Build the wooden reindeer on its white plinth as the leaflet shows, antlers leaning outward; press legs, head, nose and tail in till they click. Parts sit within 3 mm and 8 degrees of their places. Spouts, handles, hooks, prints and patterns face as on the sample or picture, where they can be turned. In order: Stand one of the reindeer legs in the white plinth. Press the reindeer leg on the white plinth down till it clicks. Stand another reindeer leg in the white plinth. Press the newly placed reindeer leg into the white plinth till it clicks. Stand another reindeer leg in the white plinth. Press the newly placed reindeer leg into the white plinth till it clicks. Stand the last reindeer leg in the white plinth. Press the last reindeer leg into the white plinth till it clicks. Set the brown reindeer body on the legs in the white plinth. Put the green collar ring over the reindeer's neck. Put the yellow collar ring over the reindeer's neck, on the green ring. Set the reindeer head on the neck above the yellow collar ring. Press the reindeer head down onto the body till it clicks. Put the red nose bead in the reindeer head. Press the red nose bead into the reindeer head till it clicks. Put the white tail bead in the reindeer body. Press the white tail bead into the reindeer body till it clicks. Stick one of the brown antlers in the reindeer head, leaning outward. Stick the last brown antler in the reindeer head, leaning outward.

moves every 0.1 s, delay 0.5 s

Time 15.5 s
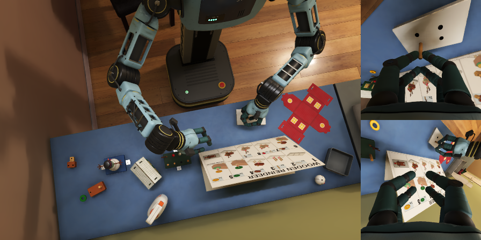C580 R522726269564577503565444552019t519483632i519517631m481517631r481483631e451716327 L576770297486593466594502467003t518509631i519490631m481494630r481506630e633736371

L500487501i500499500
L500490501t500501500m500497500
hold
Lm500499500
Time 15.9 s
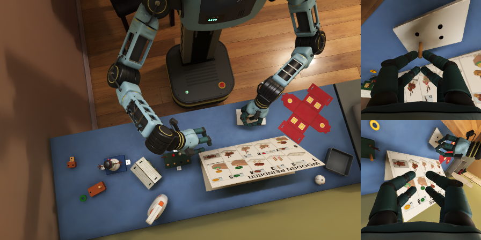C580 R522726269564577503565444552019t519483632i519517631m481517631r481483631e451716327 L576768297486593466594502467011t518513631i519485631m481490631r481509631e633736371

hold
hold
hold
hold
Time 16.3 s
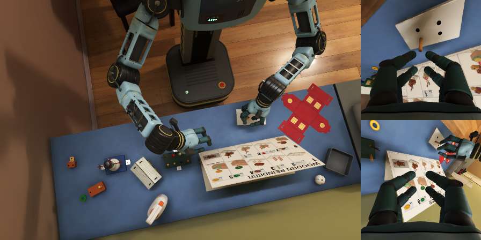C580 R522726269564577503565444552019t519483632i519517631m481517631r481483631e451716328 L576764297486593466594502467016t518516631i519484631m481485631r481515631e633735370

hold
Lt500495500i500505500m500504500r500496500
L500500501
Lt500495500i500505500m500504500
Lt500495500i500505500m500504500r500496500
L500501501t500495500i500505500m500504500r500496500
Lt500495500i500505500m500504500r500496500
L500503501t500495500i500505500m500504500r500496500
L500505501t500497500m500504500r500496500
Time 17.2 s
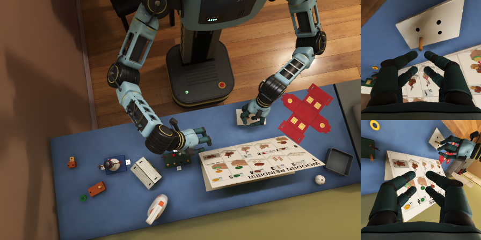C580 R522726269564577503565444552019t519483632i519517631m481517631r481483631e451716328 L576764297486593466594502467010t518513631i519487631m481487631r481513631e633735370

L501507501m500504500r500496500
L501508502t500495498i500507497m500505498r500496498
L501509502t500493496i500510495m500508496r500492496
L501510501t500493497
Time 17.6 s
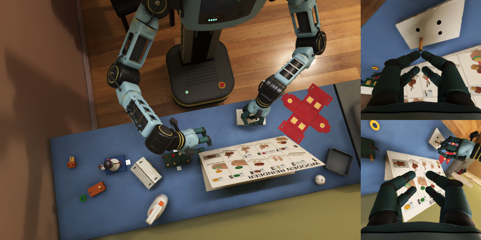C580 R522726269564577503565444552019t519483632i519517631m481517631r481483631e451716328 L576765297486593466594502467000t518507631i519492631m481491631r481509631e633735370

L501509500i500510495m500508496
Li500511495r500492496
L501505501i500510496
L500503501t501493497i500511496m500509496r500491496
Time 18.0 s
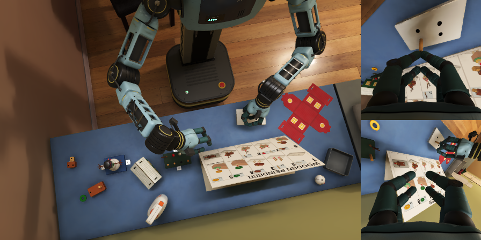C580 R522726269564577503565444552019t519483632i519517631m481517631r481483631e451716328 L576766297486593466594502467000t518505631i519494631m481494631r481507631e633735371

L500501501
L500499501t501494497i500510496m500507497r500493497
L500499501
L500499501t500493497i500511495m500509496r500491496
